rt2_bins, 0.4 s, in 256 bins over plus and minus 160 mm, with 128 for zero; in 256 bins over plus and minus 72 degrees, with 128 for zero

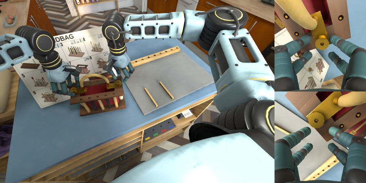R 490 -175 145, 0 0 -100, 84 55 0, 32, tips 19 -24 131, 19 24 131, -19 24 131, -19 -24 131. L 535 43 145, 0 0 -100, -78 63 0, 34, tips 19 25 131, 19 -25 131, -19 -24 131, -19 25 131. Base. Head -31 54. Camera 118 -39 558, 51 -30 -81, -51 -86 0

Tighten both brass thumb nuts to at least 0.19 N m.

0 120 133 127 128 128 119 177 128 128 128 128 128 128 128 128 128 128 128 128 126 134 127 128 128 150 176 128 128 128 128 128 128 128 128 128 128 128 128 128 128 128 128 128
